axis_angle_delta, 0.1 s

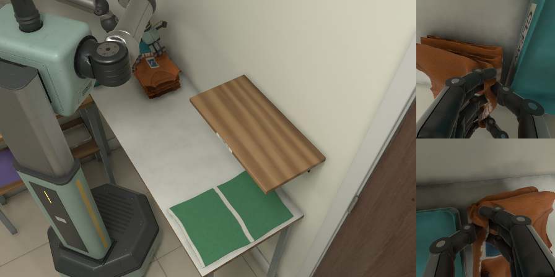R 646 -80 875, 12 -28 -95, -63 -76 14, 4, tips 0 -13 144, 23 0 145, 0 8 148, -23 1 145. L 563 -7 870, 17 -32 -93, 63 76 -15, 4, tips 0 15 144, 23 6 144, 0 -7 147, -23 2 146. Base. Camera -697 -831 2130, 59 22 -78, 35 -93 1

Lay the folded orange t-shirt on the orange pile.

right position: 0.0 0.0 0.0; gripper: 0.0; thumb: 0.0 1.1 -0.5; index: 0.0 0.0 0.0; middle: 0.0 -1.0 -0.4; ring: 0.0 -0.2 -0.1
left position: 0.0 0.0 0.0; rotation: -0.22 -0.43 0.87 0.1; gripper: 0.0; thumb: 0.0 -1.0 -0.4; index: 0.0 -0.1 0.0; middle: 0.0 0.8 -0.3; ring: 0.0 0.3 -0.2
base: 0.0 0.0 0.0
